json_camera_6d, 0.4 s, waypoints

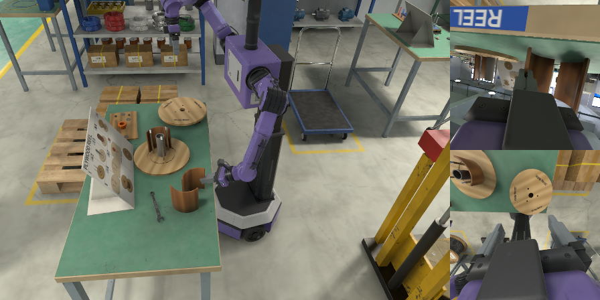R -251 -506 1612, -3 75 66, -30 -63 71, 94. L -95 133 1460, -88 21 42, -20 63 -75, 5. Base. Camera 1981, 3 -75 -66
{"right": {"position": [-0.251, -0.506, 1.612], "rotation": [-0.952, 0.175, -0.250, -0.303, -0.633, 0.712], "gripper": 0.094}, "left": {"position": [-0.095, 0.133, 1.460], "rotation": [0.420, 0.745, 0.519, -0.201, 0.634, -0.747], "gripper": 0.005}, "base": [0.000, 0.000, 0.000]}

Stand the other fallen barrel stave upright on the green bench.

{"right": {"position": [-0.251, -0.506, 1.611], "rotation": [-0.952, 0.176, -0.249, -0.303, -0.633, 0.712], "gripper": 0.094}, "left": {"position": [-0.094, 0.133, 1.462], "rotation": [0.420, 0.744, 0.520, -0.202, 0.635, -0.745], "gripper": 0.022}, "base": [0.000, 0.000, 0.000]}
